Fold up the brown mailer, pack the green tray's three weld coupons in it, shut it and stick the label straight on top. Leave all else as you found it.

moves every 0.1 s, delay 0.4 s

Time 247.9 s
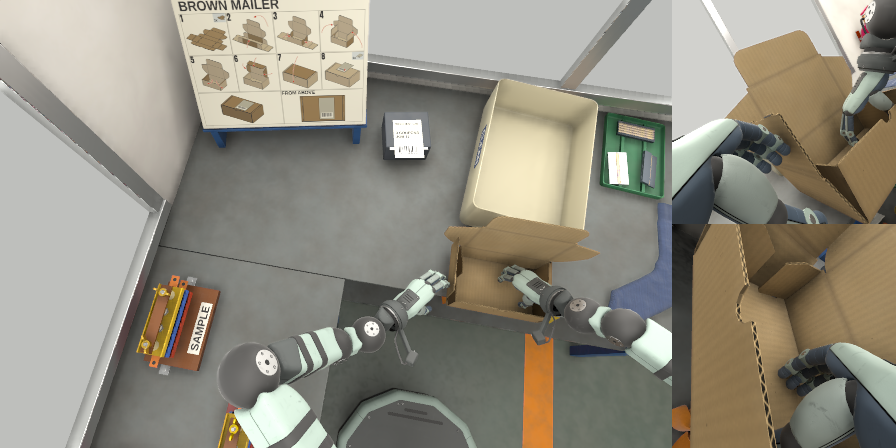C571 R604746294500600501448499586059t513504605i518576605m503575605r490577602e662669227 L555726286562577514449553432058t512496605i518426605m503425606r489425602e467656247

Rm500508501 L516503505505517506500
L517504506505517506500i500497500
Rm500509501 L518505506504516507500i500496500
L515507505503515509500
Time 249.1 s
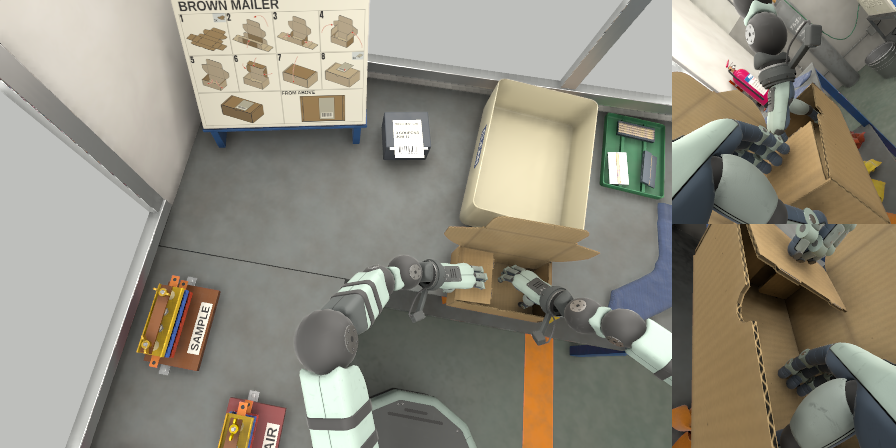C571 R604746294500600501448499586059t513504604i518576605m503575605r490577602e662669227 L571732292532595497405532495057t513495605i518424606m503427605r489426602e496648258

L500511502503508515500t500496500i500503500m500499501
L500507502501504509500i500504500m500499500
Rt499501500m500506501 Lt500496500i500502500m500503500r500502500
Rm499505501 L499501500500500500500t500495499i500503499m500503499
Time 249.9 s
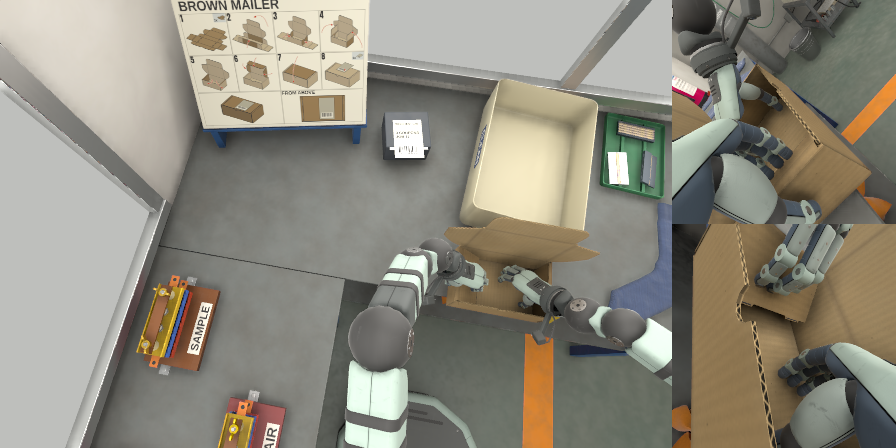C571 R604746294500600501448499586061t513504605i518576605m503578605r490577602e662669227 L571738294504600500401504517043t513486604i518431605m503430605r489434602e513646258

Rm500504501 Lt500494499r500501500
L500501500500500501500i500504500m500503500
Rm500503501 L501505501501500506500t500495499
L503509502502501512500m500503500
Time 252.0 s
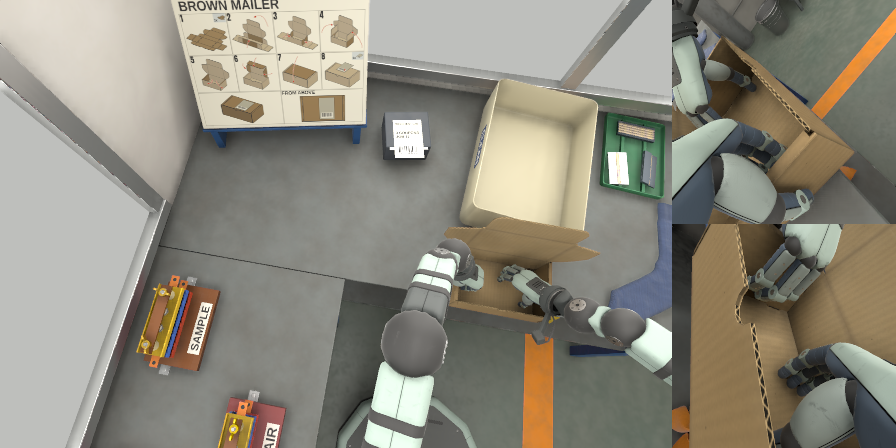C571 R604746294499600502448498586061t513503605i518576605m503576606r490577602e662669227 L569743296483598504403482517022t513476603i517442605m503441605r489443601e523645257

Rt498502500m500500501 Lt502477491i499514495m501508497r500504499
Lt502477491i499514496m500508498
Rt499503499 Lt502477490i499513496m500508498
Lt502476489i500512496m500507498r500502500
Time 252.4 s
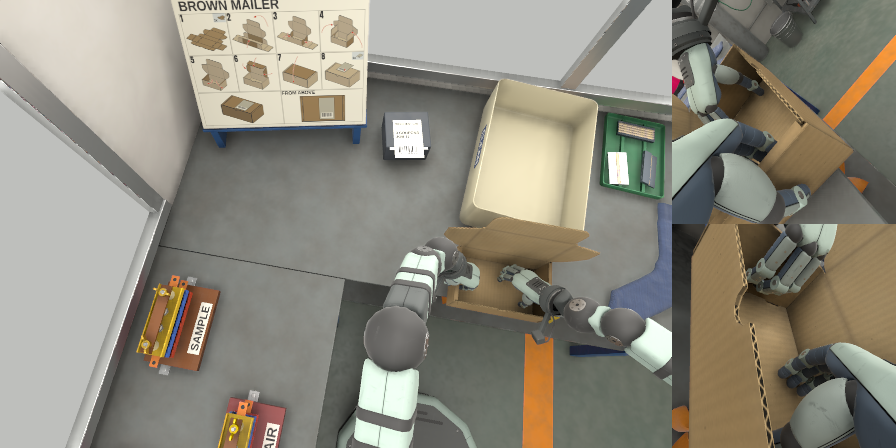C571 R604746294500600502448499586061t513502605i518576605m503576605r490577602e662669227 L568743296493600502402493517013t513471603i518446604m504445604r489445602e517647258

Lt502475488i500512495m500506498
Rt499504500 L505501499499501500500
Rm501500501 L503501500497501499500t502480491i499509497m500504499r500501500
Rt499504500 L501503500494500497500t501484494i499506498m500503499
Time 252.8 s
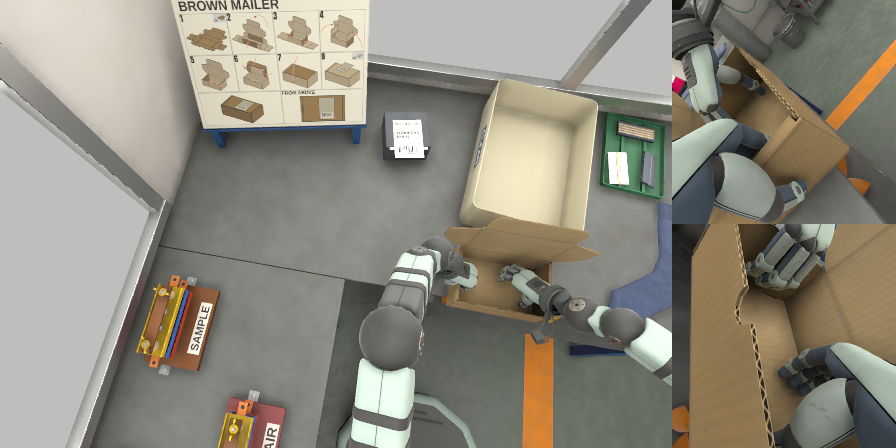C571 R604746294500600502448498586062t512502604i518576605m503576605r490577602e662669227 L568743296493600502402493517005t513468602i517451603m504451603r489448601e517647258

L501505501493500497500t500487495i499504498m500502499
Rt499504501 L501507500494500498500t500490497i500504499r500500501
L502509500495500499500t500491497i500503499m500501499
Rt499504501 L501510500495500499500t500492498i500502500m500501500
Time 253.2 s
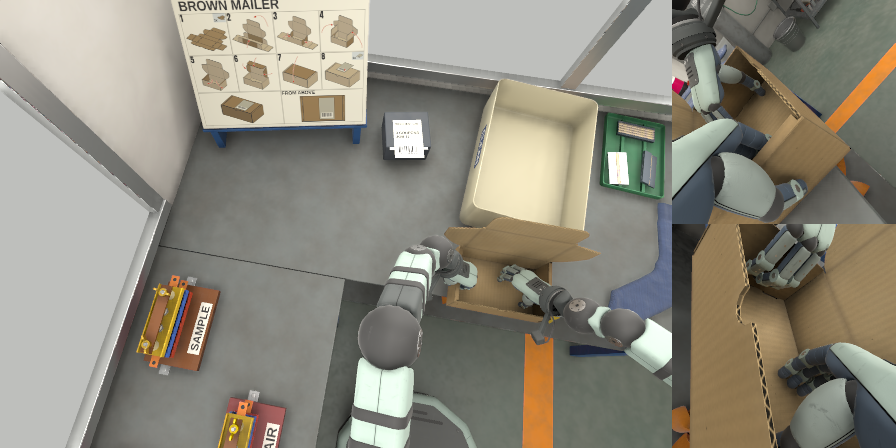C571 R604746294500600502448498586061t512502604i518576605m503577605r490577602e662669227 L568743296495600498402496517005t513468603i517451604m503451604r489449601e516649259

Rm501498502 L501509500496500499500t500492498i500501500r500501500
L501508499
L501507499t500493498
Rt499505500 L501507499
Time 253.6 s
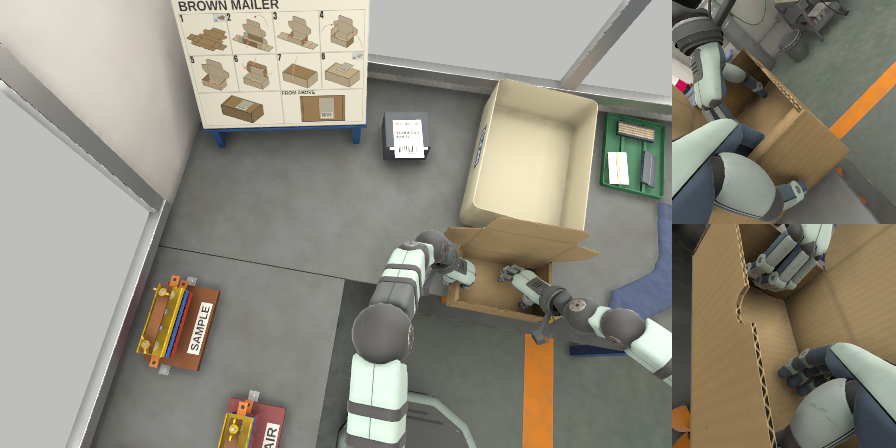C571 R604746294500600501448499586061t513503604i518576605m503577605r490577602e662669227 L568745296498599490402499518006t513469603i517451604m503451603r489449602e514655261

L501508499i500501500
Rm501498501 L501508499
Lt501493498
Lm500500501
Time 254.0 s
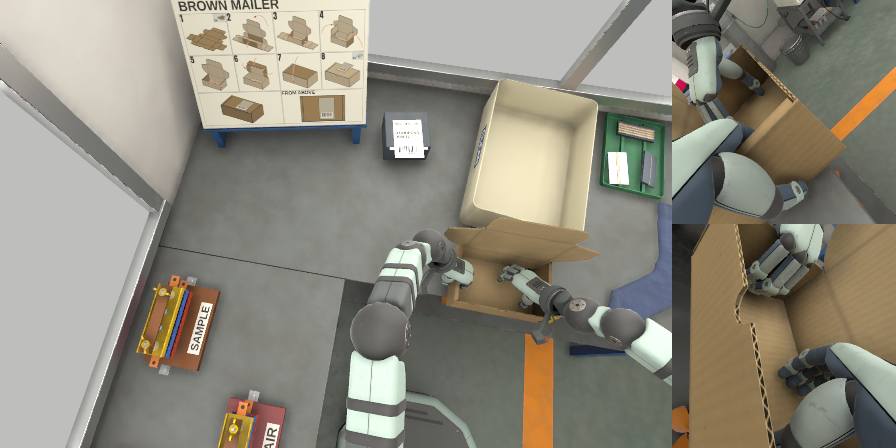C571 R604746294499600502448498586061t513502605i518576605m503576606r490577602e662669227 L568747296498599489402500518006t512469603i517451604m503450604r489450602e514658261

Li500499500
Rm501497501
hold
hold
L500499499500500499500
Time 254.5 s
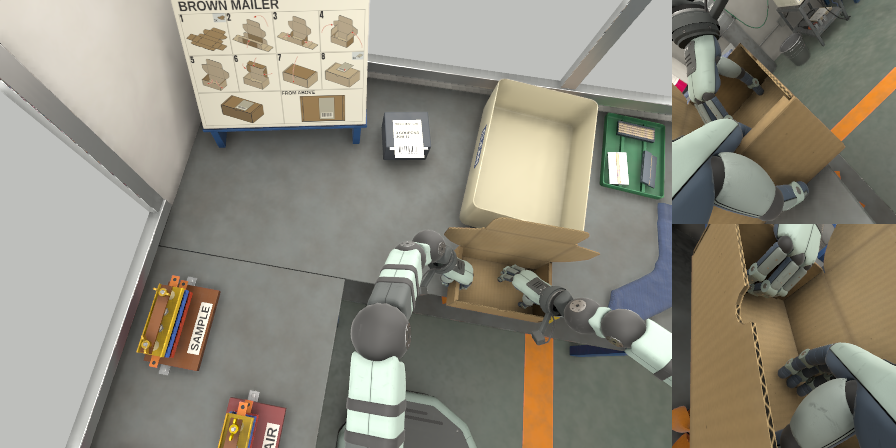C571 R604746294499600502449498586061t513503604i518576605m503577605r490577602e662669227 L568747296499599489402501518006t512470604i517451604m503451603r489450601e514658261

Rm501496500 L500492500501500496500
L500491500502500490500t501492498i500502500m500502500
Rt498506501 L499493499503500486500i500504499m501503498
Rt498507501m500497501 L499499499502500490500i500504499
L500503500t501491497i500504499m500504499r500501500
Ri499499500 L501505500
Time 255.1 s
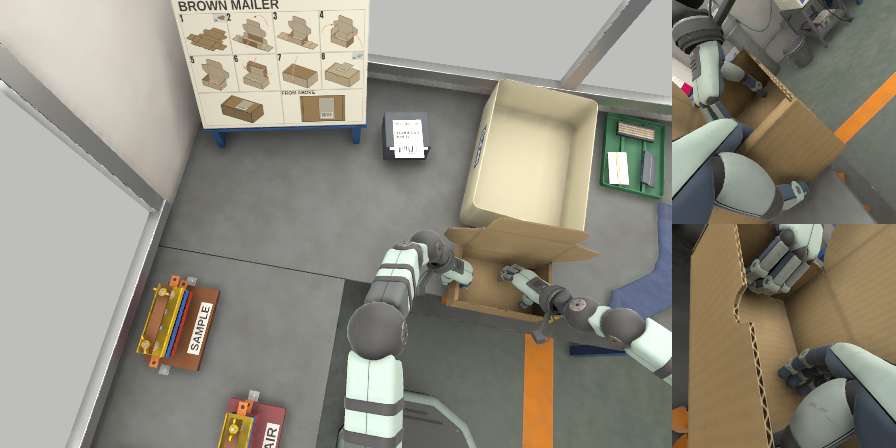C571 R604746294499600502448498586062t513502604i518576605m504576605r490577602e662669227 L568745297506599491402507518007t513470604i517450604m503450604r489450602e511657261

L501506499
L501508499
L501510499
Rt499507500 L501510499
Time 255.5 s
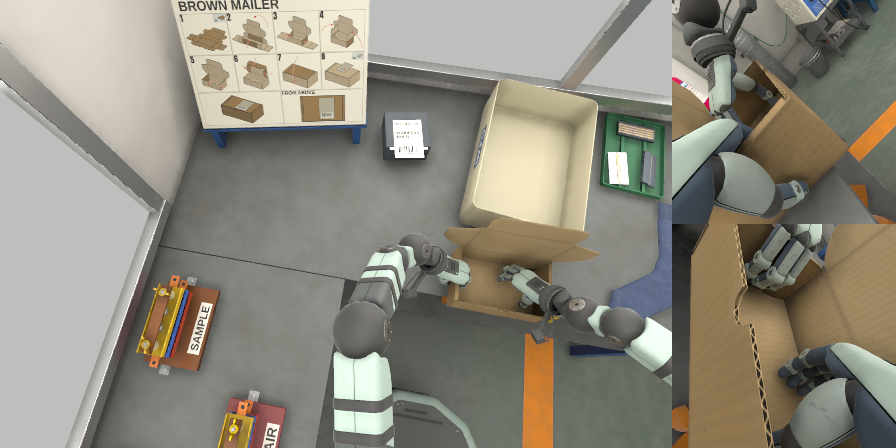C571 R604746294500600501448499586061t513503605i518576605m503576605r490577602e662668227 L568745297515599493403516518006t513469604i518451604m503451604r489450602e507659261

Rm501496501 L501510499
hold
Rt499507499
Rm501495501 Lt501490497m500501500r500501500
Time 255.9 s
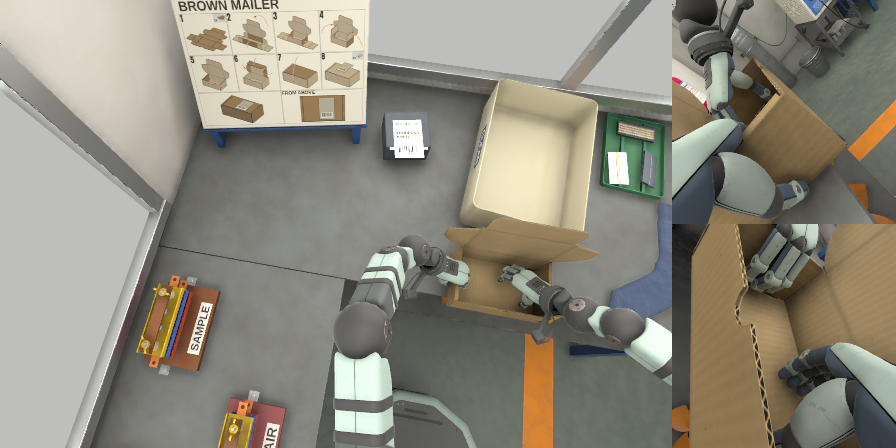C571 R604746294500600501448499586061t512503605i517575605m503576605r490577602e662669227 L568747297515599493403516518005t513469604i518451604m503451604r489450602e507661262

hold
Rt500505500m501495501
hold
Rt500503501m501495501
hold
Rt501502501
L501511499
Rm501495501 L501513499
Rt501501501 L500514498r500501500
L500515498
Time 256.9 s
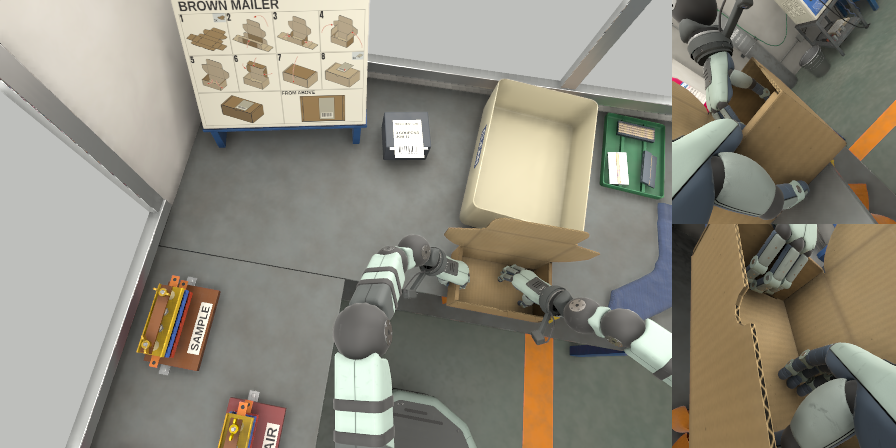C571 R604746294500600502448498586058t512505604i517575605m503576605r490577602e662669227 L568747297515599493403516518006t513469604i518452604m503451605r489451602e507661262

Rt501500500
Rt502499500 Lr500502499
hold
Rt502499500m501496500
